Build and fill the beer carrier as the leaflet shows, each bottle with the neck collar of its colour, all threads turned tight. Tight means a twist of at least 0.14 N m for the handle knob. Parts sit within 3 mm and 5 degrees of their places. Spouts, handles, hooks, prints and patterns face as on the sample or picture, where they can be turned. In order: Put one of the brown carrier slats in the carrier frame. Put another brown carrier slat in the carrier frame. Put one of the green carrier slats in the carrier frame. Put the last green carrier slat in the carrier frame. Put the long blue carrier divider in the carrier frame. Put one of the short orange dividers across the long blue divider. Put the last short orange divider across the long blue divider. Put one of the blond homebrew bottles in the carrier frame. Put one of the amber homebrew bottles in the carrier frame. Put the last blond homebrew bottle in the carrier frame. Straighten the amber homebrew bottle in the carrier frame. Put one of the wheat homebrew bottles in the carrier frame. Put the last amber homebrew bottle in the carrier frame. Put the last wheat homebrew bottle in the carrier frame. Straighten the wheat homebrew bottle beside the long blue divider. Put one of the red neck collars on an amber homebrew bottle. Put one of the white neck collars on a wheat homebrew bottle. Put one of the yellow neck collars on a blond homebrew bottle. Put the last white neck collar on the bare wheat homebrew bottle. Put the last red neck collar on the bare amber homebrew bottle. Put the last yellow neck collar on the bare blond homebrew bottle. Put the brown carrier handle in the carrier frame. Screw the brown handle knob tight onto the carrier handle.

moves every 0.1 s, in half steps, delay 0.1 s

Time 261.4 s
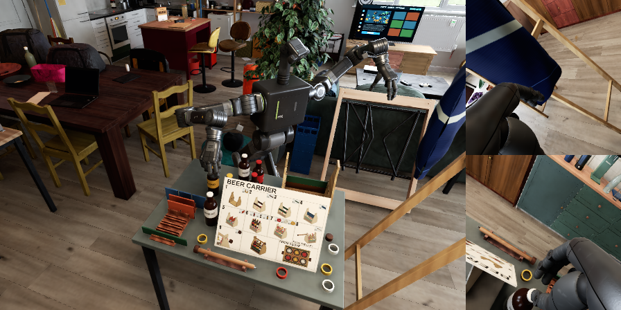C536 R483680463512599498470501405013t515532624i524561625m506561626r490540566l479539559e444660548 L684635570500600500457500590096t515512623i524395624m506394625r490460566l479461560e681617664

R415558459501502508500e496508514
R417564458501502508500
R421568458501502508500
R422568456501502508500
R422568456499502508500
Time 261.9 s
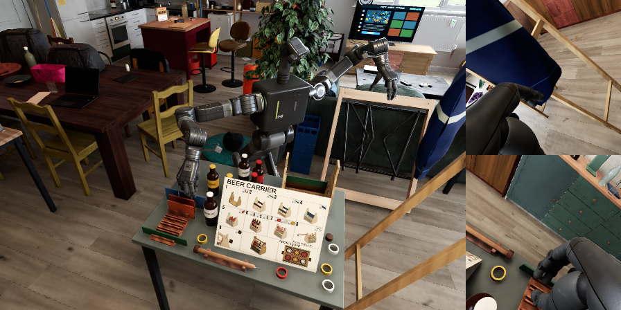C536 R460697452505600500468501405013t515532624i524561625m506561626r490540566l479539559e443662550 L684635570500600500457500590096t515512623i524395624m506394625r490460566l479461560e681616664

R422568456499502506500
R424568454499502504500
R426570455499500504500
R429574457
R439576461500500502500
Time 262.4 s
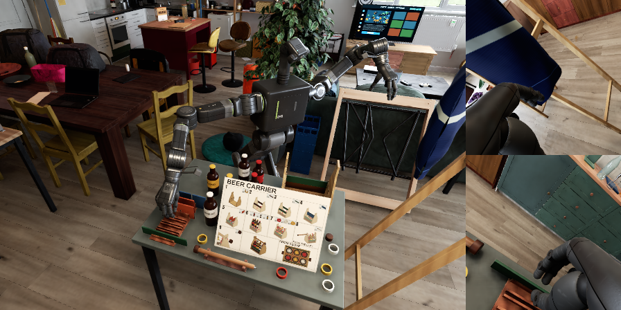C536 R440713442501600500467501405013t515532624i524561625m506561626r490540566l479539559e446659544 L683635570500600500457500590096t515512623i524395624m506394625r490460566l479461560e681616664

R450576466
R469562477
R486546488498502502500
R499524496
R504508499
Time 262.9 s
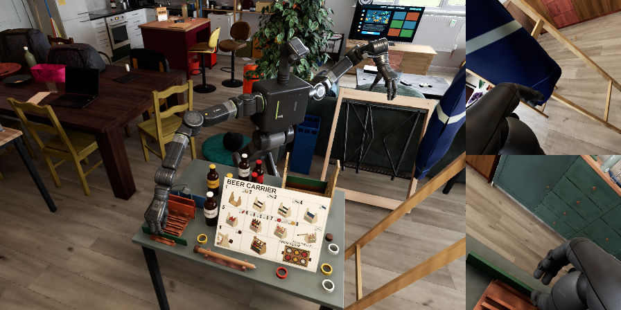C536 R428732436500600500467500406013t515532624i524561625m506561626r490540566l479539559e453659531 L684635570500600500457500590096t515512623i524395624m506394625r490460566l479461560e681616664

hold
R504498499
R502502500
R506516501
R508532501502498500500
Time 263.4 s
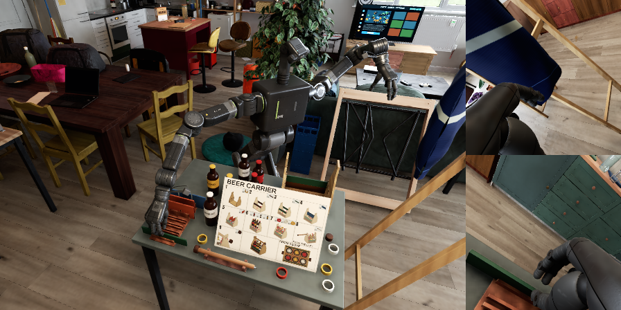C536 R428733436500600499467499406013t515532624i524561625m506561626r490540566l479539559e454659530 L684635570500600500457500590096t515512623i524395624m506394625r490460566l479461560e681616664

R506536501
R502530500
R502516500
hold
hold
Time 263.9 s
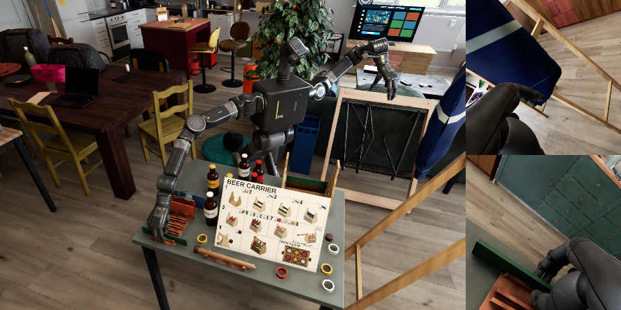C536 R428740436500600500468500405013t515532624i524561625m506561626r490540566l479539559e456662528 L683635570500600500457500590096t515512623i524395624m506394625r490460566l479461560e681616664

hold
hold
hold
R506496499
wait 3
Rt500504500i500496500m500495500
Rt500505500i500495500m500494500
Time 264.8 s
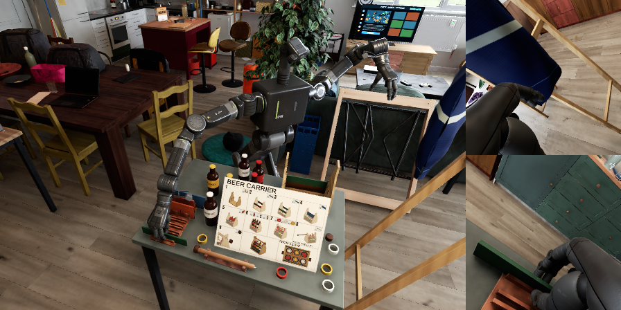C536 R429740436500600500467500405013t515532624i524561625m506561626r490540566l479539559e456662528 L684635570500600500457500590096t515512623i524395624m506394625r490460566l479461560e681616664

Ri500495500m500494500
Rt500505500i500494500m500494500
Rt500505500i500494500m500499499
R504498501t500501499i500499499m500497498
Rt501506497i499498498m500496497r500500499l500500499
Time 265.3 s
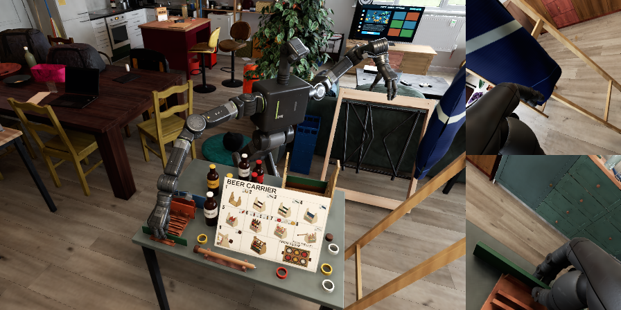C536 R429740436500600500467500405003t515537625i524555626m507555627r490540566l479539559e456662528 L684635570500600500457500590096t515512623i524395624m506394625r490460566l479461560e681616664

Rt501510496i498496497m499493497r500500497l500500497
Ri498494498l501500497
Rr500500497
Rr500500497l501501498
Rl500500498
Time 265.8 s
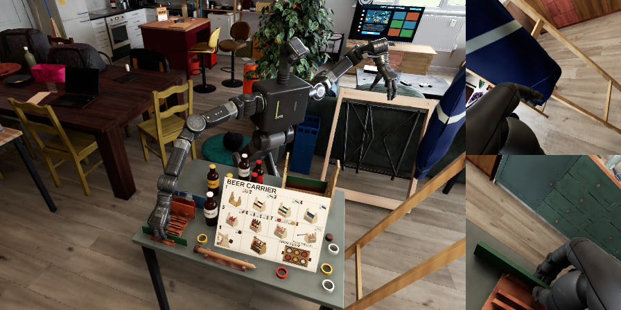C536 R429740436500600500468500405002t514538624i523555625m506555626r490540563l479539557e456662528 L684635570500600500457500590096t515512623i524395624m506394625r490460566l479461560e681617664

R502494500r500500497l500500498
R502484500r500500497l500500498
R502472500
R502458502r500501497l500501498
R502452502498500500500
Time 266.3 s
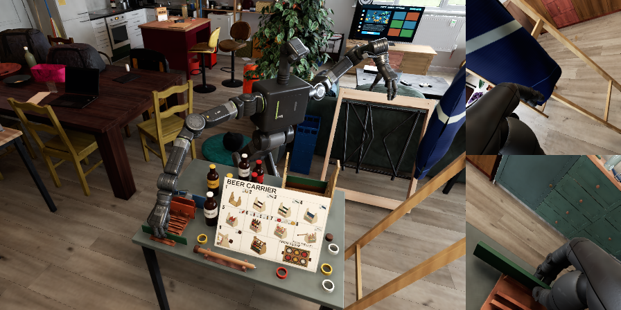C536 R429738436500600500468500405002t514538624i523555625m506554626r490540560l479540554e455661529 L684635570500600500457500590096t515512623i524395624m506394625r490460566l479461560e681617664

R502456500
R502468498m500495498r499501499l500501499
R502482498
hold
Rr500501499
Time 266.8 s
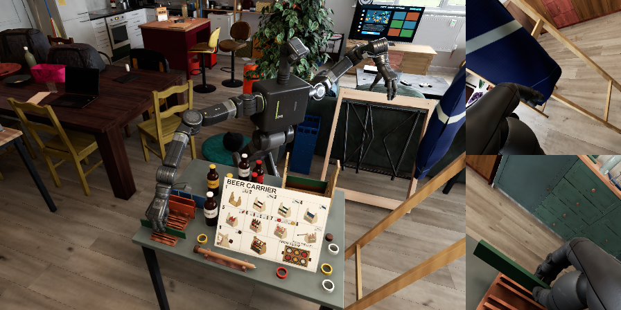C536 R429729436500600499468499405002t514538624i523555625m506554626r490542557l478541552e452659532 L683635570500600500457500590096t515512623i524395624m506394625r490460566l479461560e681616664

hold
R506494501500498500500t502512496i499494498m500493497
R516484500500492500500t502516494i499492497m499492496
R528470500500484500500
R545454498500474502500t502517494m499491496
R557440498500466502500
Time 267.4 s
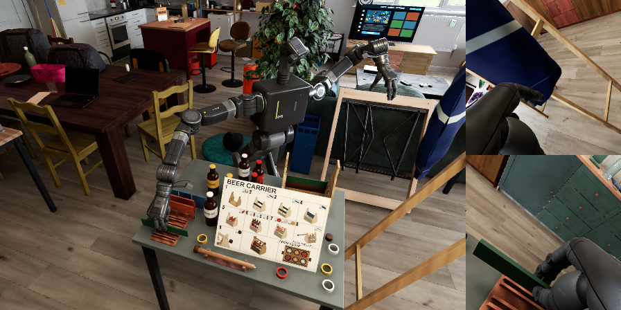C536 R432726436500600500473500404001t515538624i524554625m506554626r490543556l478542551e451658534 L683635570500600500457500590096t515512623i524395624m506394625r490460566l479461560e681616664

R563432499500462500500
R564430501500462500500
R567430500500462500500
R565432499502462500500
R567432498502460500500
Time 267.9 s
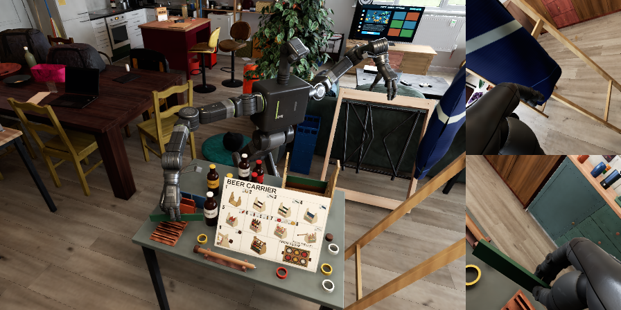C536 R447709436499600499506499400001t515538624i524554625m507554626r490543556l478542551e449657538 L684635570500600500457500590096t515512623i524395624m506394625r490460566l479461560e681616664

R567432500502460500500
R567430500500460500500
R567432500500460500500e515476478 Le500500500
R564434501500462500500
R566432502500462500500
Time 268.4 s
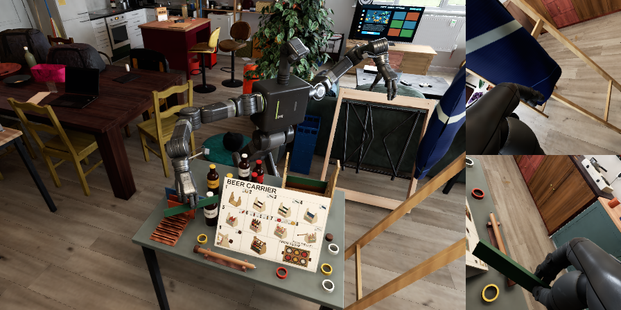C536 R464692436499600499541500409001t515538624i524554625m507554626r490543556l478542551e452653533 L684635570500600500457500590096t515512623i524395624m506394625r490460566l479461560e681616664

R566440504502462500500
R568442506502462500500
R569444510502460500500
R571450514500460500500
R572456519500462500500
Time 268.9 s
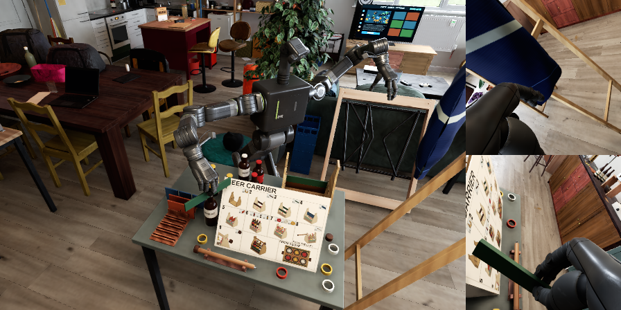C536 R481676437499600499570500429001t515538624i524554625m507554626r490543556l478542551e458647526 L684635570500600500457500590096t515512623i524395624m506394625r490460566l479461560e681616664

R573462523500462500500
R573470527502462500500
R572478531502462500500e516486490
R577484538500460500500e511488492
R577488540500462498500e512492490
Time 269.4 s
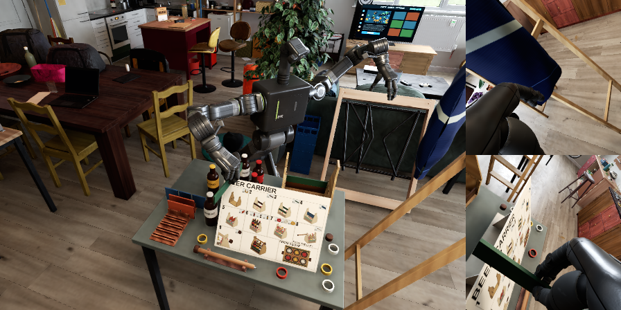C536 R500667443499600499591500458001t515538624i524554625m507554626r490543556l478542551e463643522 L684635570500600500457500590096t515512623i524395624m506394625r490460566l479461560e681616664

R577494542502460498500e513494492
R577498544502460500500e516496486
R576500546500462500500e514498488
R578504544500462500500
R577504544500462500500
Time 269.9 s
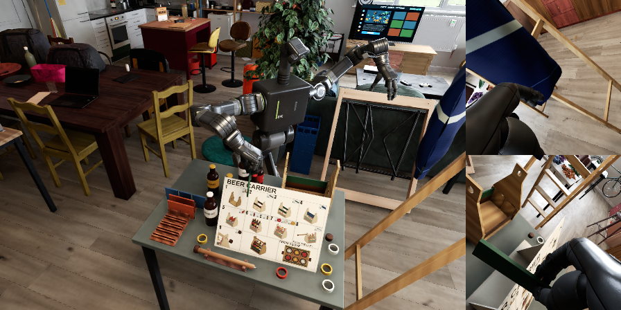C536 R520666455500600499600500492001t515538624i524554625m507554626r490543556l478542551e466642519 L684635570500600500457500590096t515512623i524395624m506394625r490460566l479461560e681616664

R577506542500460498500
R571508539500462498500
R571510537500462500500e534494477
R572512535500462500500e540490474
R572516533502460498500e544492474
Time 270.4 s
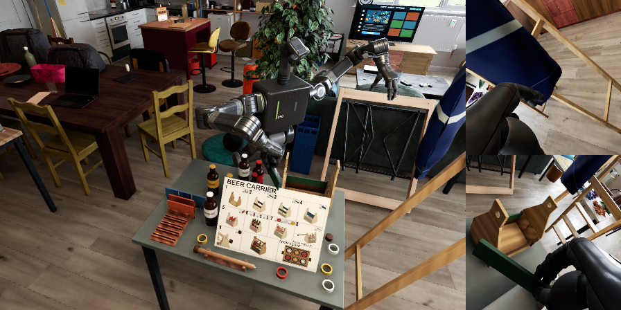C536 R540668465500600498596500527001t515538624i524554625m507554626r490543556l478542551e473641514 L684635570500600500457500590096t515512623i524395624m506394625r490460566l479461560e681616664

R568520530502460498500
R567524526500462500500
R571528525500462500500
R571534523500462500500
R570540520500462498500
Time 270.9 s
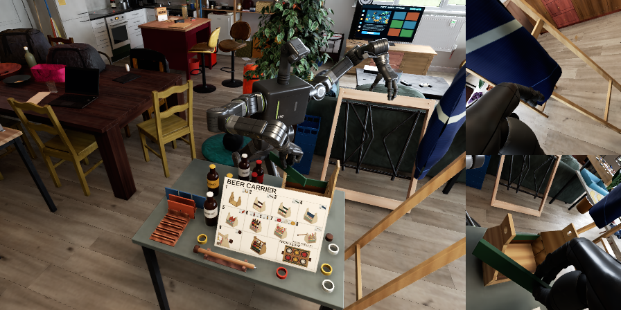C536 R558674473501600499580500560001t515538624i524554625m507554626r490543556l478542551e486641507 L684635570500600500457500590096t515512623i524395624m506394625r490460566l479461560e681616664

R570546520500462498500e568512476
R568552518500462500500e576512477
R564554515498462500500e574518480
R557560512498462498500e571528484
R549564511500462498500e570530488
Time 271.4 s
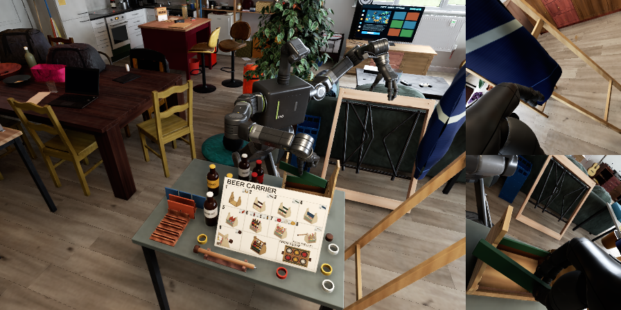C536 R577687478501600499555500584001t515538624i524554625m507554626r490543556l478542551e505645500 L684635570500600500457500590096t515512623i524395624m506394625r490460566l479461560e681616664

R537566507500464500500e568528492
R525560506498466500500
R514554504498476500500
R506540503500486500500
R500518500
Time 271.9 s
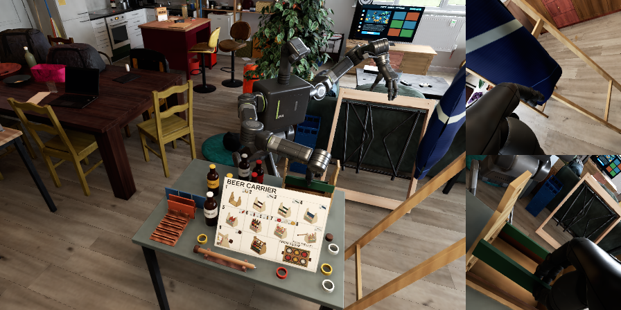C536 R586702479502600500528500596001t515538624i524554625m507554626r490543556l478542551e520653498 L684635570500600500457500590096t515512623i524395624m506394625r490460566l479461560e681616664

R498504500t502515494i498491496m499490494
hold
hold
hold
hold
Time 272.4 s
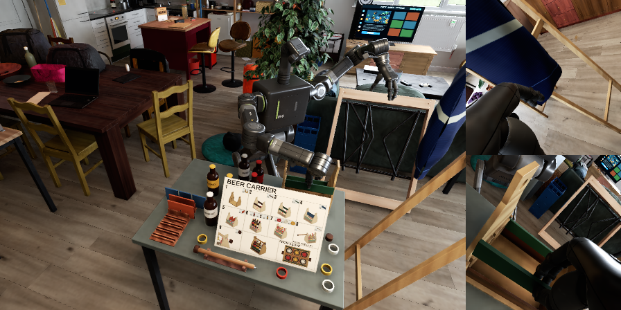C536 R587706480502600500525500597001t515538624i524554625m507553625r490543556l478542551e522654498 L684635570500600500457500590096t515512623i524395624m506394625r490460566l479461560e681616664

R496498499i498493497m499492496
R494498501
R494498501
hold
hold
R499502506502498498500
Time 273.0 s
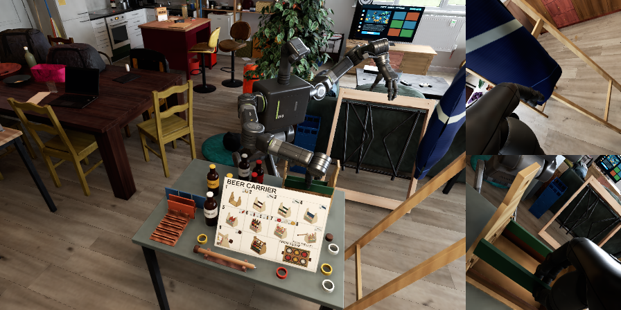C536 R586706480502600500525500597001t515538624i524554625m506554625r490543556l478542551e521654498 L684635570500600500457500590096t515512623i524395624m506394625r490460566l479461560e681616664

R499506510505496497500
R499512508
R497514504502500498500
R498520502
R498526502
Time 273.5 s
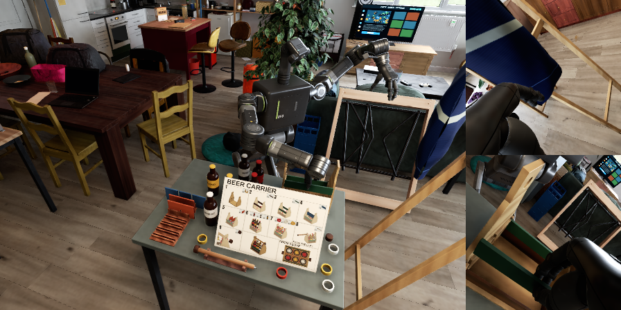C536 R587709481504600502523497597001t515538624i524554625m506554625r490543556l478542551e521656498 L684635570500600500457500590096t515512623i524395624m506394625r490460566l479461560e681616664

R498528500
R498528500
R498526500e502506500
R498524502
R497516504
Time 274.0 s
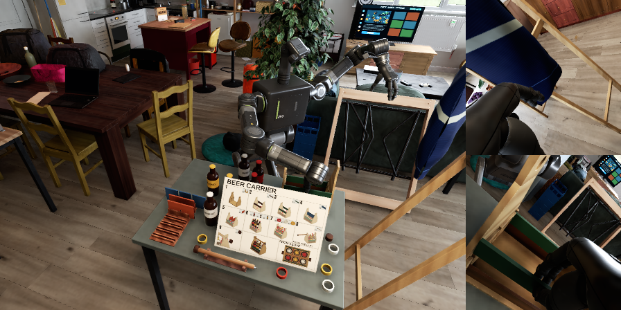C536 R587717481504600502523497597001t515538624i524554625m506554625r490543556l478542551e521660498 L684635570500600500457500590096t515512623i524395624m506394625r490460566l479461560e681616664

R497508504
R498502498
R497500493
R498500500
R499500506
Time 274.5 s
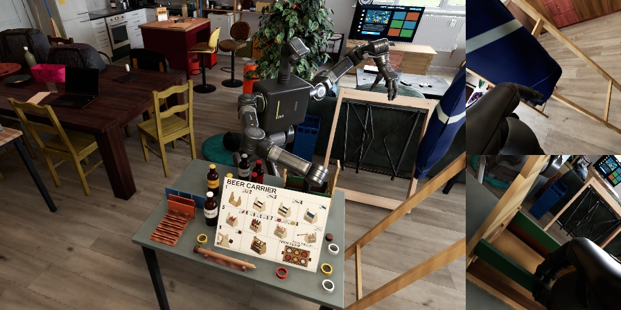C536 R587719481504600502523497597001t515538624i524554625m506554625r490543556l478542551e522661498 L684635570500600500457500590096t515512623i524395624m506394625r490460566l479461560e681616664

R498500502
R497500495
R496502497
R498502502
hold
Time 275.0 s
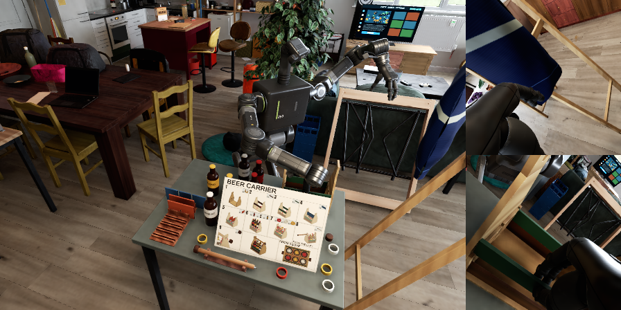C536 R587720481504600502523497597001t515538624i524554625m506554625r490543556l478542551e522661498 L684635570500600500457500590096t515512623i524395624m506394625r490460566l479461560e681616664

hold
hold
R498512502
R500526502
R500534502
R498534500
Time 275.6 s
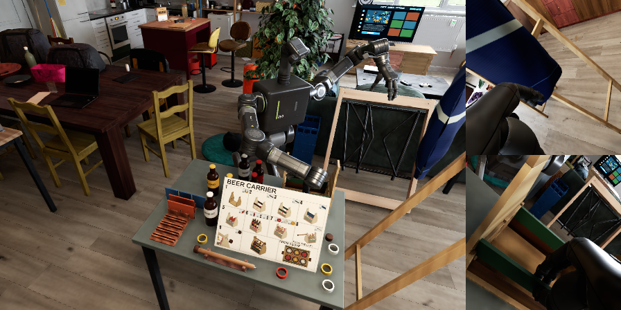C536 R587723481504600502523497597001t515538624i523554625m506554625r490543556l478542551e522663498 L684635570500600500457500590096t515512623i524395624m506394625r490460566l479461560e681616664

R498530502
R498524502
R498514502498498500500
hold
R498502502500500500500
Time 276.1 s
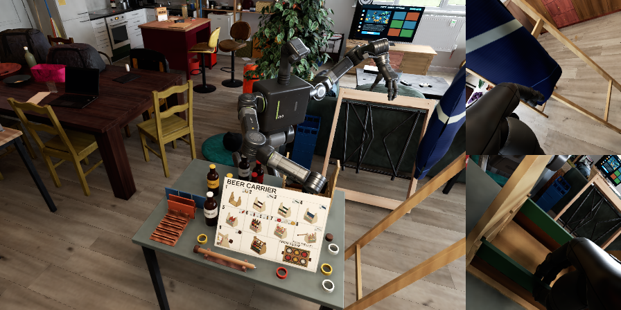C536 R587730481504600502523497597001t515538624i523554625m506553625r490543556l478542551e523667499 L684635570500600500457500590096t515512623i524395624m506394625r490460566l479461560e681616664

hold
R498498500500500500500
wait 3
Rt501514496i499493498m499493497
Rt501506498i499497499m500497498
Rt500499500i500501500m500501500
hold
Rt500498500i500502500m500502500
Rt500498500i500502500m500502500
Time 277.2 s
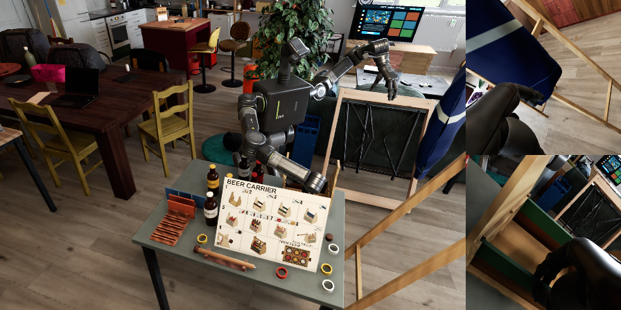C536 R587730481504600502523497597005t515536624i524556625m507555626r490543556l478542551e523666499 L684635570500600500457500590096t515512623i524395624m506394625r490460566l479461560e681616664

Rt500497500i500503500m500503500
Ri500503500m500504500r500500501l500500501
Rt500499500i500503500m500504500r500499502
Rr500498506l501498505
Rr500499504l500499504
R498484500i500501500
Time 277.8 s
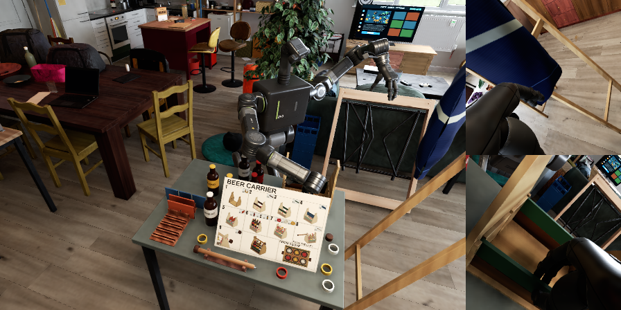C536 R587730481504600502523497597012t515533624i524560625m507560626r490541559l478541553e523667499 L684635570500600500457500590096t515512623i524395624m506394625r490460566l479461560e681616664

R498464500r500500502l500500502
R498434500
R498410502r500500502
R498392502r500500502l500500502e497446495
R498388502r500500502e496444499
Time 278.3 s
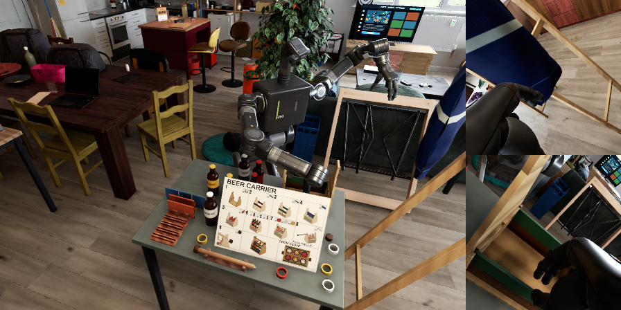C536 R587717481504600502523498597013t515533624i524561625m507561626r490541563l478540557e521661498 L684635570500600500457500590096t515512623i524395624m506394625r490460566l479461560e681616664

R498386500r500500502e504444501
R498388500e508444503
R498390500r500499501l501499501
R498396502
R498416502
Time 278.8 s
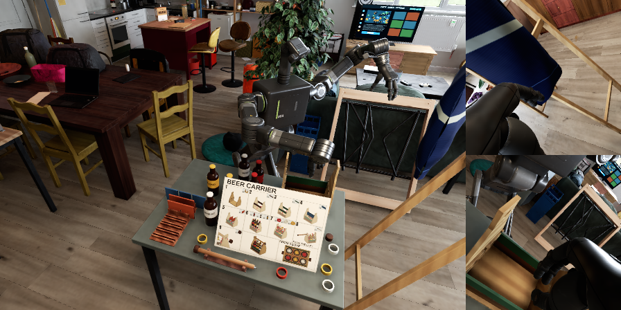C536 R587691481504600502523498597013t515533624i524561625m507561626r490541565l478540559e521647499 L684635570500600500457500590096t515512623i524395624m506394625r490460566l479461560e681616664

R498442500
R496470499
R498488500
hold
hold
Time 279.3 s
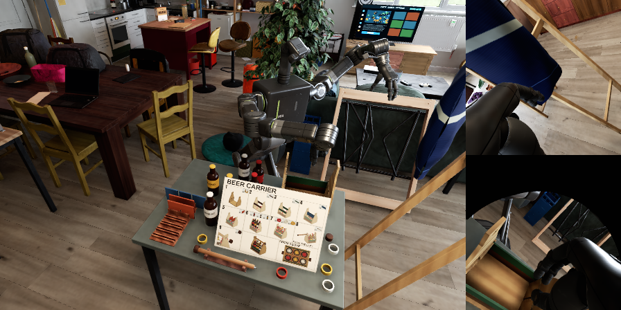C536 R587675481504600502523497597013t515533624i524561625m507561626r490540566l479539560e523641500 L684635570500600500457500590096t515512623i524395624m506394625r490460566l479461560e681616664

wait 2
B499500497
B496502487
B492505471
R495498503 B488508454
B484510442
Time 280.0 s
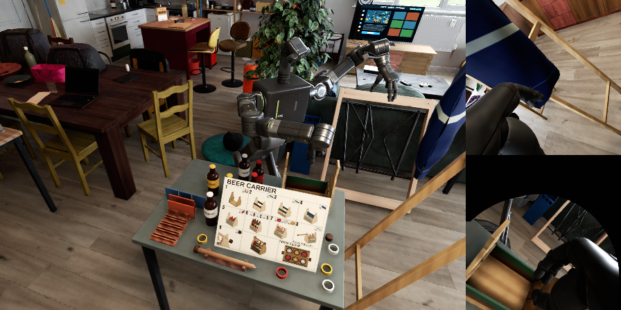C536 R584675482504600502525497597013t515533624i524561625m507561626r490540566l479539560e519641503 L683635567500600500459500591096t515512623i524395624m506394625r490460566l479461560e683616662

R497496504500500500500 B481511435
B480512430
B482512434
B484511440
B487508453
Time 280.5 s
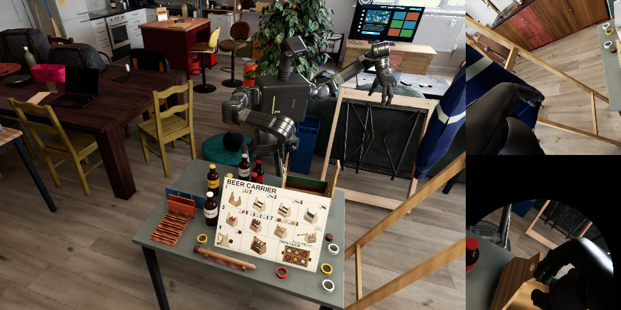C536 R553675494504600501549497587013t515533624i524561625m507561626r490540566l479539560e498641529 L671635552500600500484500599096t515512623i524395624m506394625r490460566l479461560e695616644

B491505467
B496502484
hold
hold
hold
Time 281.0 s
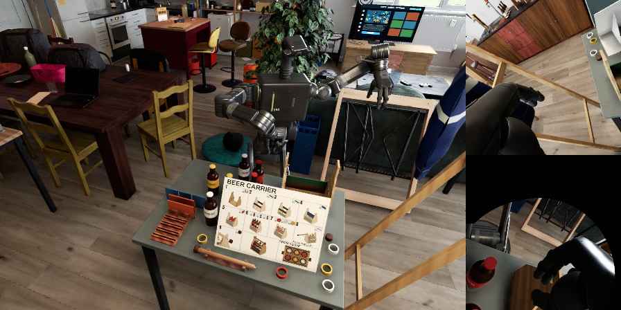C536 R542675501504600500557497582013t515533624i524561625m507561626r490540566l479539560e491641541 L666635546500600500494500600096t515512623i524395624m506394625r490460566l479461560e698616635

hold
hold
hold
hold
hold
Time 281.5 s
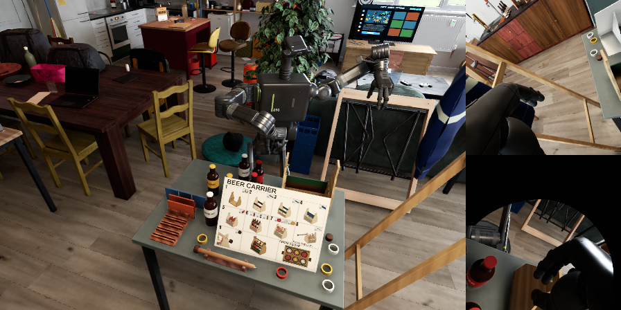C536 R543675500504600501557497582013t515533624i524561625m507561626r490540566l479539560e491641541 L666635546500600500494500600096t515512623i524395624m506394625r490460566l479461560e698616635

R488502500500508500500i500499500
R478508499500516500500
R464512497500526500500
R456516496500532500500
R450518495500536500500
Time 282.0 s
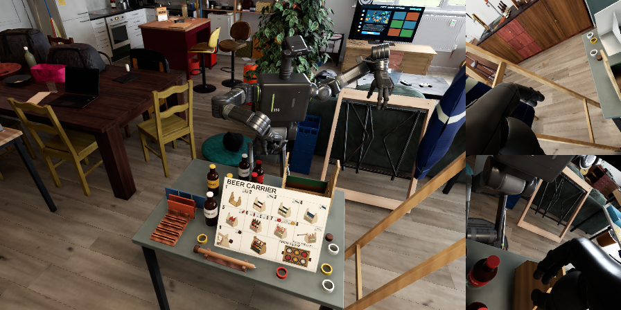C536 R539677500504600500566497575012t515533624i524560625m507561626r490540566l479539560e486643542 L666635546500600500494500600096t515512623i524395624m506394625r490460566l479461560e698616635

R450520495500538498500
R448520494502540498500e442508534
R450520497502540500500
R450518495500540500500
R448520494500540500500
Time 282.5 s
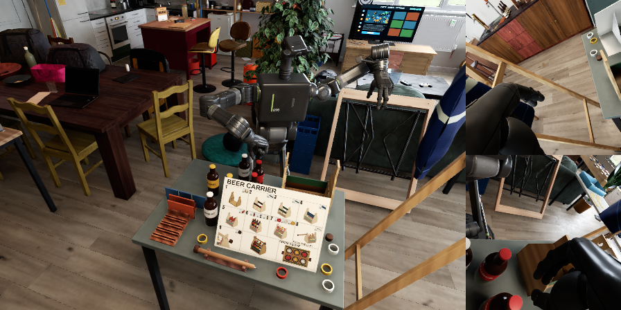C536 R526682498504600500587497548012t515533624i524560625m507561626r490540566l479539560e471645550 L666635546500600500494500600096t515512623i524395624m506394625r490460566l479461560e698616635

R450518495500540500500
R450520495500540500500
R452520495500538500500
R450520495500538500500
R450518495500540500500e462502539
